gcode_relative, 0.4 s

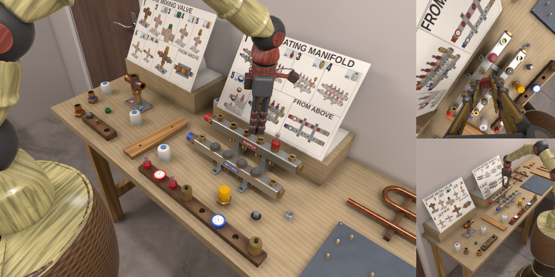R 535 -409 186, 0 0 -100, -95 -30 0, 25. Base. Camera -201 -558 760, 70 29 -65, 38 -92 0

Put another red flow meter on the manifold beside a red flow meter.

G91 G1 X4.6 Y-1.8 Z-4.0 A0.2 B0.2 C15.9 S0.9
